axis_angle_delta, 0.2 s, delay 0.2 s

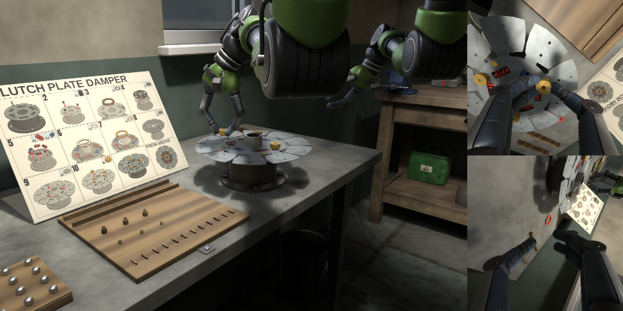R 431 -447 158, 50 70 -52, -2 61 80, 26, tips 0 -23 146, 12 21 147, -12 21 147. L 494 -39 136, 0 0 -100, 86 51 0, 14, tips 0 16 145, 12 -15 147, -12 -15 146. Base. Camera -85 558 347, 64 -70 -32, -74 -67 -1

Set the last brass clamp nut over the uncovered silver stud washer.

right position: 0.0 0.0 0.0; thumb: 0.0 0.0 0.0; index: 0.0 0.0 0.0; middle: 0.0 -0.1 -0.1
left position: 0.7 -2.0 -1.2; rotation: 0.03 0.04 1.00 1.2; gripper: 0.0; thumb: 0.0 -1.1 -0.4; index: 0.0 0.9 -0.3; middle: 0.0 0.9 -0.3
base: 0.0 0.0 0.0
